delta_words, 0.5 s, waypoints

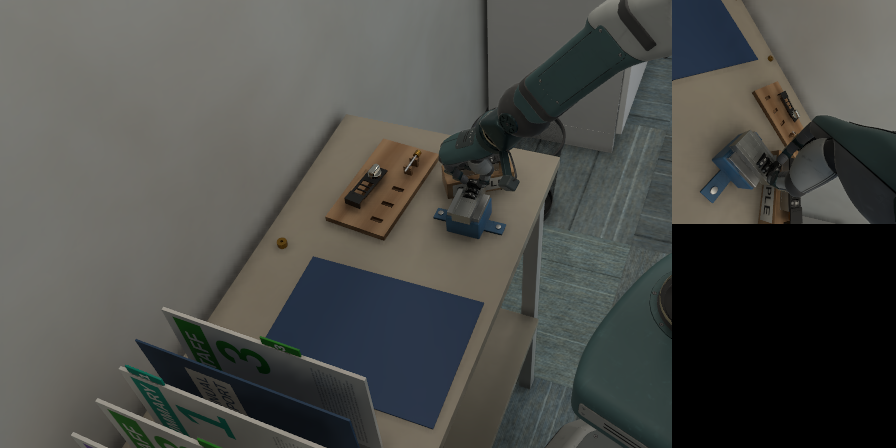R 80 929 906, 19 96 22, -89 7 45, 6, tips 16 32 124, 15 62 126, 7 44 69. Base. Camera 1008, -12 74 67, 99 16 0

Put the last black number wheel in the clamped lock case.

R down 2 away 1 close 6t500504499i501496499m500500501 B500500500
